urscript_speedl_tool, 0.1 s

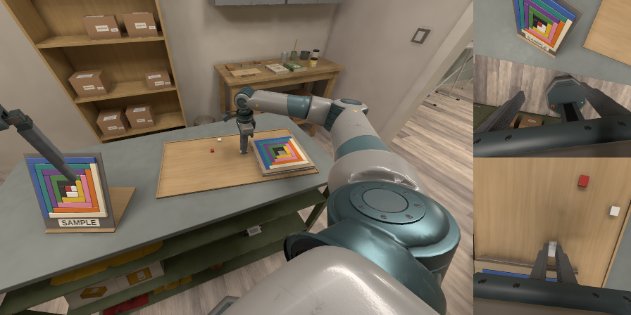R 34 555 628, 0 100 0, -20 0 98, 16. L -376 257 176, 0 100 0, 77 0 64, 128. Base. Head -40 44. Camera 1440, 0 70 72, 100 0 0

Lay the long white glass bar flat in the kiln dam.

speedl(in_tool([-0.011, -0.005, -0.137, 0.00, 0.00, 0.00]), a=5) # right
rq_move(254) # right
speedl(in_tool([0.000, 0.000, 0.000, 0.00, 0.00, 0.00]), a=5) # left
rq_move(0) # left
set_base([0.000, 0.000, 0.00])
set_head([0.00, 0.00])
